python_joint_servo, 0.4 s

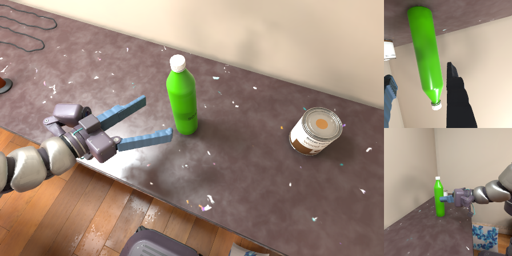R joints -35 27 -23 29 92 -22 21, 566 131 181, 91 -33 -26, 34 94 -1, 116. Torso joints 328. Camera 314 -151 716, 39 21 -90, 39 -92 -5
arm.servo_j([-0.617, 0.474, -0.396, 0.511, 1.604, -0.388, 0.370])
arm.gripper.move(0.116)
torso.move(0.328)

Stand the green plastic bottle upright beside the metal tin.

arm.servo_j([-0.514, 0.474, -0.402, 0.507, 1.523, -0.397, 0.364])
